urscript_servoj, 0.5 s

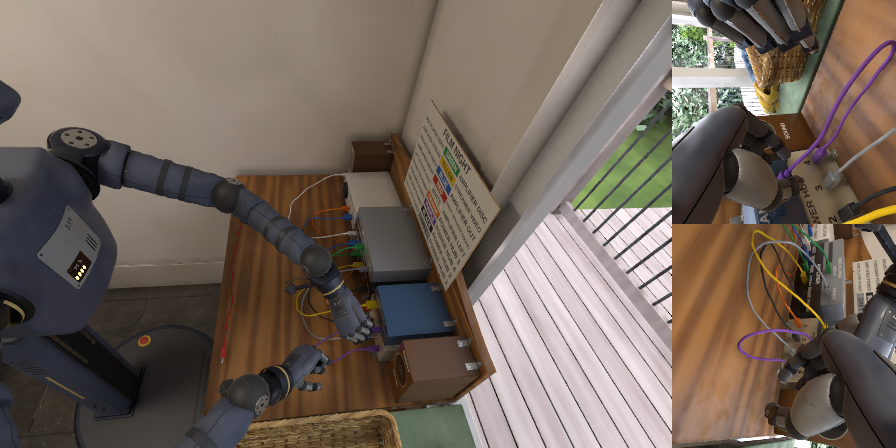R joints 61 57 -78 107 47 -32 -19, 591 -197 80, 59 -16 -79, 32 95 5, 14, tips 15 26 124, 15 68 125, 6 43 74, -10 40 66, -21 40 59. L joints 67 3 -70 58 59 -40 -54, 707 -108 103, 66 1 -75, 0 100 1, 10, tips 16 -29 125, 15 -65 126, 6 -44 74, -10 -41 65, -21 -39 59. Torso joints 679. Base. Camera 531 -439 870, 14 66 -74, 99 -12 9
servoj([1.0570, 0.9980, -1.3668, 1.8747, 0.8121, -0.5671, -0.3309]) # right
rq_move(217) # right
set_thumb([0.015, 0.026, 0.124]) # right
set_index([0.015, 0.068, 0.125]) # right
set_middle([0.006, 0.043, 0.074]) # right
set_ring([-0.010, 0.040, 0.066]) # right
set_little([-0.021, 0.040, 0.059]) # right
servoj([1.1710, 0.0480, -1.2224, 1.0059, 1.0249, -0.6917, -0.9356]) # left
rq_move(227) # left
set_thumb([0.016, -0.029, 0.125]) # left
set_index([0.015, -0.065, 0.126]) # left
set_middle([0.006, -0.044, 0.074]) # left
set_ring([-0.010, -0.041, 0.065]) # left
set_little([-0.021, -0.039, 0.059]) # left
set_torso([0.679])
set_base([0.000, 0.000, 0.0000])

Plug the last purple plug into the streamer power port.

servoj([1.1666, 0.0561, -1.2244, 1.0285, 1.0109, -0.6976, -0.9160]) # left
rq_move(245) # left
set_thumb([0.015, -0.033, 0.124]) # left
set_index([0.015, -0.060, 0.126]) # left
set_middle([0.006, -0.044, 0.075]) # left
set_ring([-0.010, -0.040, 0.066]) # left
set_base([0.000, 0.000, 0.0001])
